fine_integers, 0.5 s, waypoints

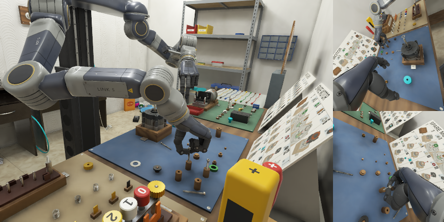R 585 -138 47, 0 0 -100, 58 81 0, 0, tips 17 37 106, 19 53 107, 7 44 68, -10 41 61, -22 40 55. L 410 140 153, 0 0 -100, -56 83 0, 86, tips 15 4 124, 24 -97 125, 7 -97 125, -10 -40 66, -21 -39 59. Base. Camera 764 -585 332, -49 82 -32, 85 53 6
58459,-13789,4682,-9636,-29883,-12,0,1723,3652,10592,1895,5340,10743,688,4390,6815,-958,4089,6087,-2155,4016,5524,40978,13965,15330,9189,-30011,-21,8637,1517,429,12411,2403,-9723,12532,655,-9692,12531,-964,-4003,6603,-2096,-3917,5946,0,0,0

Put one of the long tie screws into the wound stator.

58454,-13861,5016,-9639,-29878,-1,0,1813,3774,10551,1988,5170,10666,679,4390,6891,-969,4026,6145,-2132,4015,5521,40973,13959,15332,9190,-30011,-23,8641,1525,475,12413,2399,-9735,12530,660,-9694,12533,-967,-4005,6617,-2146,-3920,5908,13,8,0
